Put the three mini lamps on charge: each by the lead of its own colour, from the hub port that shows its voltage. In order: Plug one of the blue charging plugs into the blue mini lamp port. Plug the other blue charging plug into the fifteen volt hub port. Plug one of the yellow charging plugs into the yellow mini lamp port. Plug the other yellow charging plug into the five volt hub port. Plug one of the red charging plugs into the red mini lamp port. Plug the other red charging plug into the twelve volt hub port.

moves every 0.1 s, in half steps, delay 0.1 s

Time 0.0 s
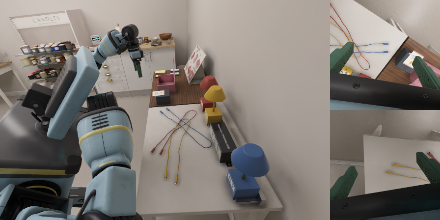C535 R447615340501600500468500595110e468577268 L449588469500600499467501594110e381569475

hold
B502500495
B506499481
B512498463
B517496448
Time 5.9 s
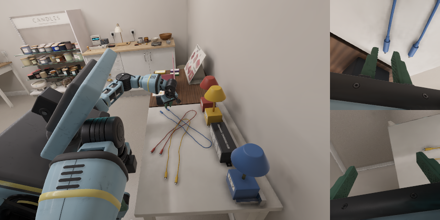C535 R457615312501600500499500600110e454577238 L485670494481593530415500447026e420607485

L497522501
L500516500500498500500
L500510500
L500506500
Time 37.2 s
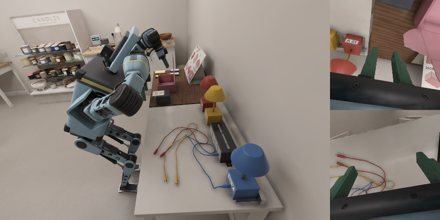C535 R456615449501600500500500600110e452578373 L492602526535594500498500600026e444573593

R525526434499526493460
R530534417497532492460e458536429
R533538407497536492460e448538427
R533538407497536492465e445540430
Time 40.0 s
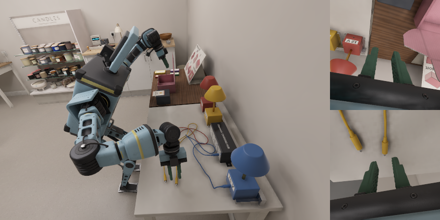C535 R492664348505594465599500514026e418610339 L492602526535594500498500600026e444573593

R504512506500514500500
R505522509500522500500e521496508
R503528508500528500500
R503530508500524500500
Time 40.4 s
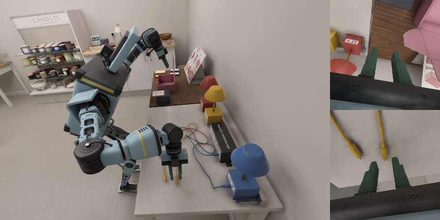C535 R493668350500594465600500499026e423610341 L492602526535593500498500600026e444572593

R500530504500516500500
R499522502
R499516502
R501510503
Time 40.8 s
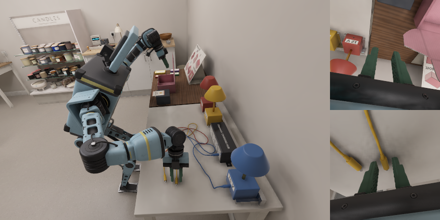C535 R493673350497594465600500491026e424611341 L492602526535594500498500600026e444572593

R500506500500500500500
R500504500
R500504500500500500474
hold
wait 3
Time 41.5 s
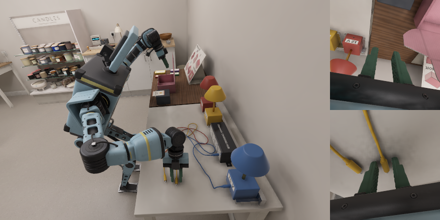C535 R493673350497594465600500491022e425612342 L492602526535594500498500600026e444572593

hold
hold
hold
hold
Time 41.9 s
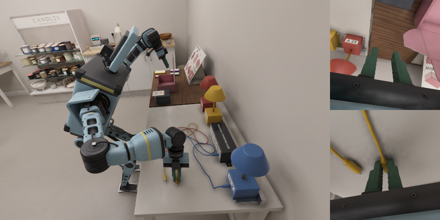C535 R493673351498594465600499491011e425612342 L492602526535594500498500600026e444572593

hold
hold
R499484502499496502500
R504462511499490502500
R515440534500478500500
